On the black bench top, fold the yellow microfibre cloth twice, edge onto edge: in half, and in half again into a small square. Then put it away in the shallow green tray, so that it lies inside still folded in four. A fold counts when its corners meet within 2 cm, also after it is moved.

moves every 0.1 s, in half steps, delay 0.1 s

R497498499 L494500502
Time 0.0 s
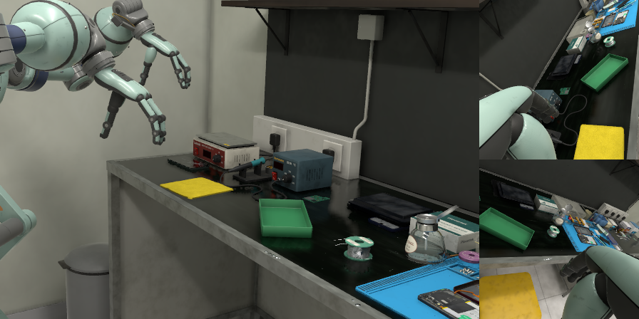C514 R448559539500600500598500479096t515488623i521606624m504606625r487607622e401511465 L450542646501600500402501520096t515512623i521394624m504394625r487393622e375544697

R496498502
Li501500500r500511501
Li502500500m501500500r500542494
Li502500500m502500500r502563467
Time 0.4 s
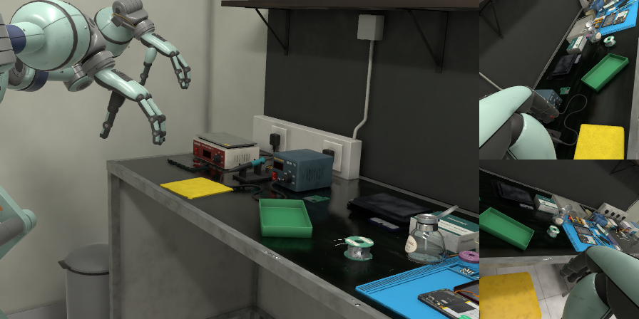C514 R448559539500600500598500479096t515488623i521606624m504606625r487607622e401511465 L450542646501600500402501520096t515512623i522395624m504394625r487411622e375543697

Lr503550448
Lr502522457
Lr501502478
Lr500500492
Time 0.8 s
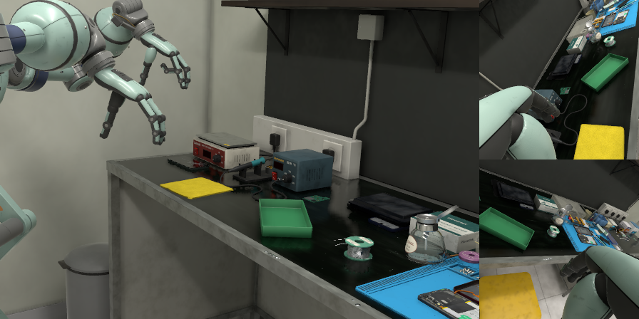C514 R447559539500600500598500479096t515488623i521606624m504606625r487607622e401511465 L450542646501600500402501520096t515512623i523394624m506394625r490460570e375543697

Li501502501r500500496
L496508500500498500500t500496501i500507501m500504500
L496524500499494498500t500493501i500510501m500507500
L496552500499488498500t500491501i500511500m500510500
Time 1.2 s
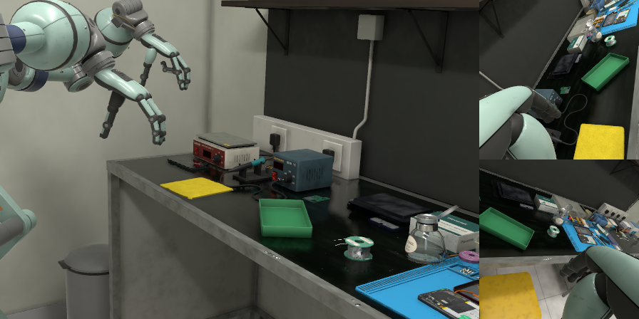C514 R447559539500600500598500479096t515488623i521606624m504606625r487607622e401511465 L450545646501600500402501518094t515508624i523402626m506398625r490460566e375546697

L498578501499480498500t500490500i500510500m500510500
L499598498501476497500t500490500i500510500m500511500
L499606498500474496500t500489500i500510500m500511500
L498606496500472496500t500489500i500510500m500511500
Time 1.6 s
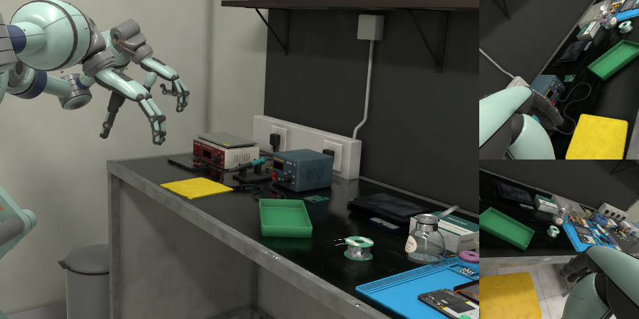C514 R448559539500600500598500479096t515488623i521606624m504606625r487607622e401511465 L451564646503600500400503502067t515496624i523415626m506411625r490460566e372561694

L502604495500470496500t500489500i500504500m500511500
L508586492499468498500t500496500i500505500m500505500
L517568489500466500500t500497500m500505500
L524548486501466502500t500497500
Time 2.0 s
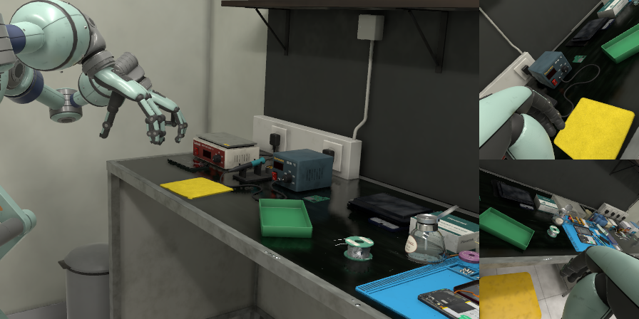C514 R447559539500600500598500479096t515488623i521606624m504606625r487607622e401511465 L454583644504600501402504478050t515487624i523422626m506421625r490460566e370567692

L528536484499464503500t500495500i500502500
L532528483498462501500t499500500i501500500
L535528479498462501500t500498500i500501500m500501500
L534528477499464503500t500499500i500499500m501500500
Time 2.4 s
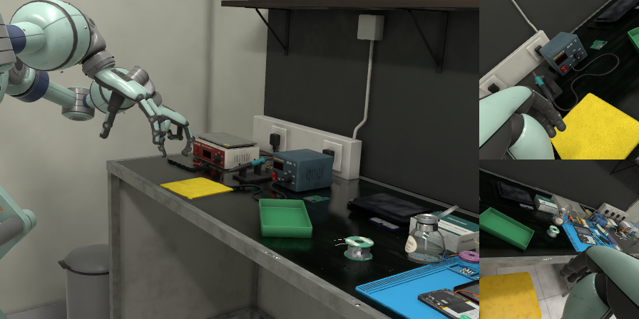C514 R447559539500600500598500479096t515488623i521606624m504606625r487607622e401511465 L461590640503600501412503453046t515484624i524424626m506423625r490460566e383568687

L530528479497466503500t500499500
L525524481499470503500
L516516487499478503500
L508508492500488500500
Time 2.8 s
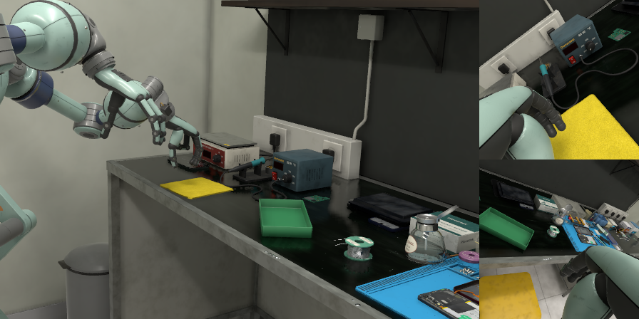C514 R448559539500600500598500479096t515488623i521606624m504606625r487607622e401511465 L467595636500600500424500435045t515483624i524423626m507423625r490460566e393577676

hold
hold
L496500502
hold
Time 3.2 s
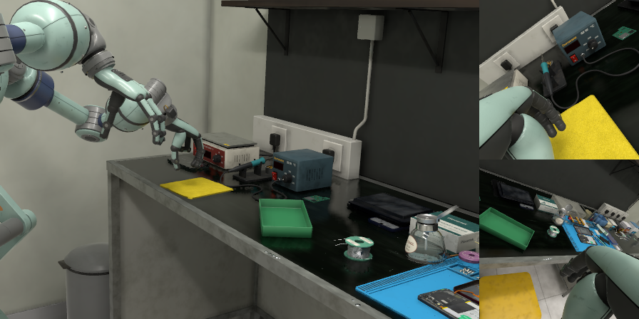C514 R447559539500600500598500479096t515488623i521606624m504606625r487607622e401511465 L468595636500600500425500433045t515483624i524423626m507423625r490460566e393577675

hold
hold
L494498502
hold
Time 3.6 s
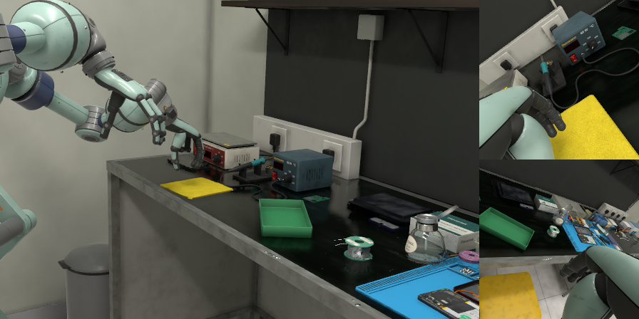C514 R448559539500600500598500479096t515488623i521606624m504606625r487607622e401511465 L468595636500600500425500433045t515483624i524423626m507423625r490460566e393577675

hold
L496498502
hold
hold
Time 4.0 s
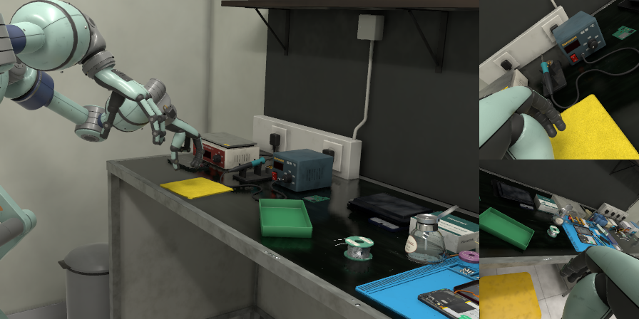C514 R448559539500600500598500479096t515488623i521606624m504606625r487607622e401511465 L468595636500600500425500433045t515483624i524423626m507423625r490460566e393577676

L499504503
L502512506
L508524508
L512532508
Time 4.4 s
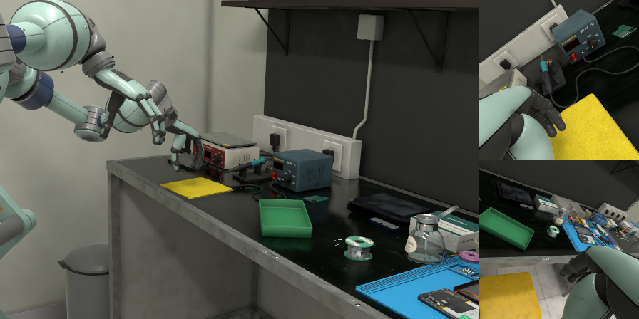C514 R447559539500600500598500479096t515488623i521606624m504606625r487607622e401511465 L469598637500600500425500433045t515483624i524423626m507423625r490460566e392578676

L513536510
L514534512
L511530511
L508524510
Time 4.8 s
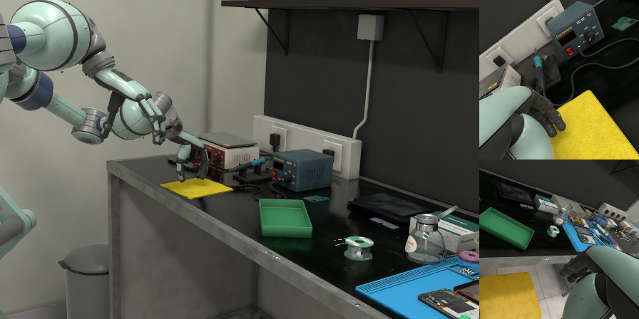C514 R448559539500600500598500479096t515488623i521606624m504606625r487607622e401511465 L472605639500600500425500434045t515483624i524423626m507423625r490460566e391580675

L506520508
L506518508
L502512506e511502491
L502506504
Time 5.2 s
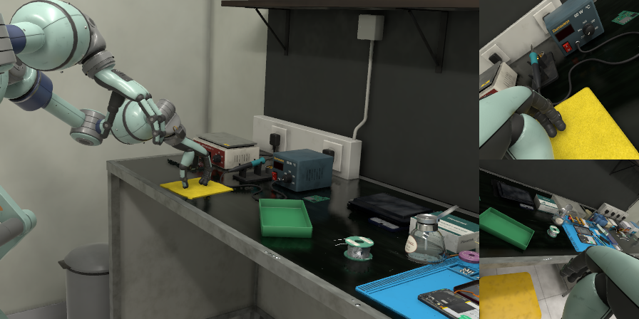C514 R447559539500600500598500479096t515488623i521606624m504606625r487607622e401511465 L474609640500600500425500434045t515483624i524423626m507423625r490460566e390580676

L499502503
hold
Li500501500m499499500
hold
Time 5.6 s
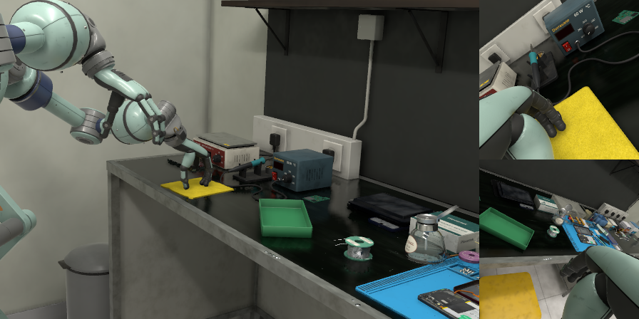C514 R447559539500600500598500479096t515488623i521606624m504606625r487607622e401511465 L474609640500600500425501433045t515483624i524423626m507423625r490460566e390579676

Lt500499500i500502500m500501500
L496502502t500495500i500505500m500504500
L496504502i500505500
Lt500495500i500505500m500504500
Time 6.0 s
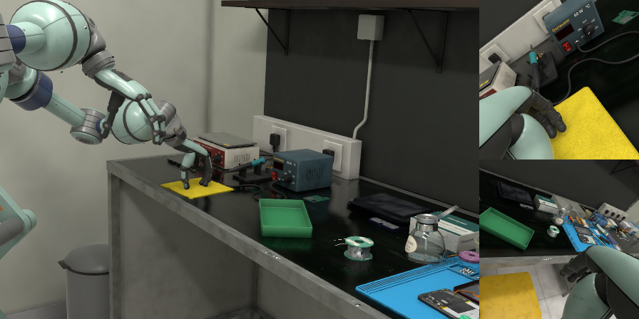C514 R447559539500600500598500479096t515488623i521606624m504606625r487607622e401511465 L474610640501600500425501433038t515480624i524427626m506427625r490460566e390579676

Lt500496500i500505500m500504500
Lt500496500i500505500m500504501
Lt500496500i500506500m500504501
Lt500496500i500506500m500504500
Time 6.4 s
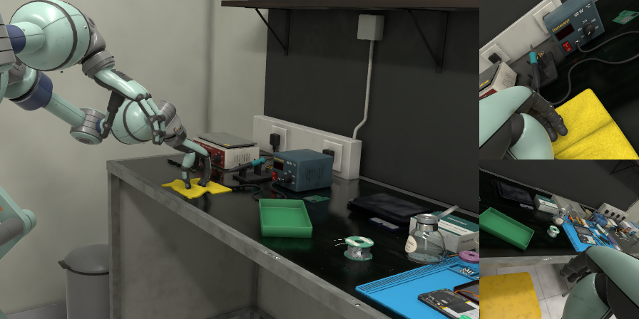C514 R447559539500600500598500479096t515488623i521606624m504606625r487607622e401511465 L474609640501600500425501433029t515476624i524433626m506431625r490460566e390579676

Lt500495500i500506500m500505500
Lt500495500i500506500m500505500
Lt500495500i500506500m500505500
Lt500495500i500506500m500505500
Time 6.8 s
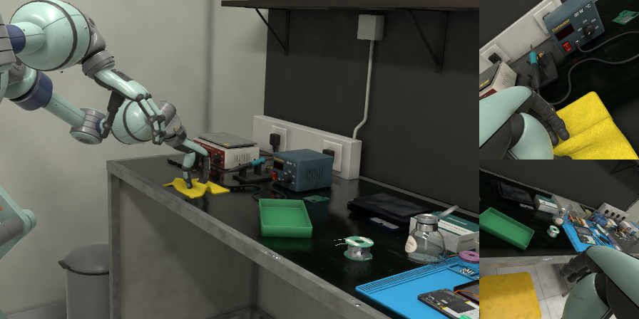C514 R447559539500600500598500479096t515488623i521606624m504606625r487607622e401511465 L474609640501600500425501433017t515471625i524440626m506438625r490460566e390579676

Lt500495500i500506500m500504500
Lt500495500i500506500m500504501
Lt500495500i500506500m500504501
Lt500495500i500506499m500505500
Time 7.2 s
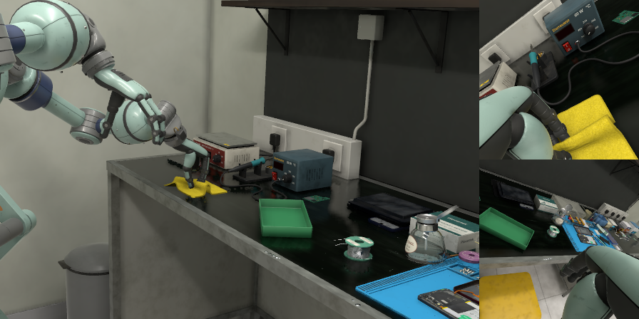C514 R447559539500600500598500479096t515488623i521606624m504606625r487607622e401511465 L474609640501600500425501433005t515466625i524447626m506444626r490460566e390579676

Lt500494500i500506499m500505500
Lt500493499m500506499
Lt500497499m500506500
Li499502499m500506499
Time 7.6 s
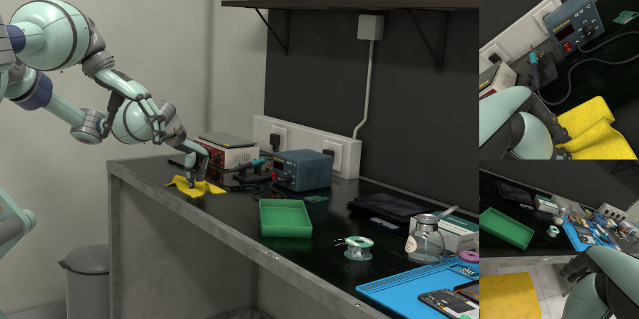C514 R447559539500600500598500479096t515488623i521606624m504606625r487607622e401511465 L474609640501600500425501433002t515465626i525450626m507448626r490460566e390579676

Lt501489497i498505498m499503498r500500499
Lt502482495i498506498m499504497r500500497
Lt502477493i497508497m499506496
L496498502r500500497
